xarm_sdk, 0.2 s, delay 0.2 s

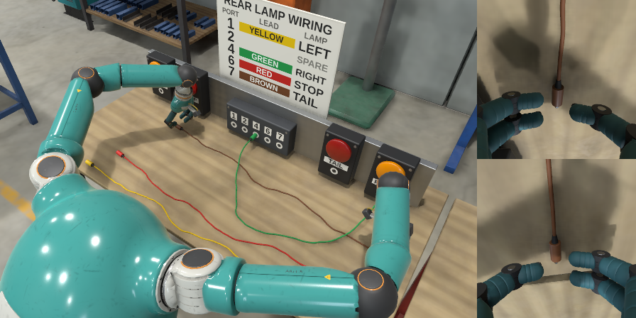R 512 -532 34, -2 -29 -96, 99 -10 1, 26, tips 0 -22 130, 12 21 131, -12 21 131. L 601 313 30, 2 29 -96, -99 10 1, 26, tips 0 22 130, 12 -21 131, -12 -21 131. Base. Camera -180 -530 930, 58 42 -69, 59 -81 0
right.set_servo_cartesian([511.9, -532.1, 33.8, 179.4, 16.7, 84.0])
right.set_gripper_position(174)
right.move_thumb(0.0, -22.1, 129.8)
right.move_index(11.5, 20.6, 130.9)
right.move_middle(-11.5, 21.1, 130.9)
left.set_servo_cartesian([600.6, 313.4, 29.9, 179.2, 16.8, -96.2])
left.set_gripper_position(177)
left.move_thumb(0.0, 22.2, 129.6)
left.move_index(11.5, -21.1, 130.6)
left.move_middle(-11.5, -21.1, 130.8)
base.move(0.0, 0.0, 0.0)

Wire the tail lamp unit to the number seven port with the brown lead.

right.set_servo_cartesian([511.7, -526.3, 3.1, 179.4, 16.6, 84.2])
right.set_gripper_position(102)
right.move_thumb(0.0, -16.1, 129.8)
right.move_index(11.5, 15.6, 130.9)
right.move_middle(-11.5, 16.1, 130.9)
left.set_servo_cartesian([599.1, 310.8, 2.5, 179.2, 16.8, -96.3])
left.set_gripper_position(110)
left.move_thumb(0.0, 16.2, 129.6)
left.move_index(11.5, -16.1, 130.6)
left.move_middle(-11.5, -16.1, 130.8)
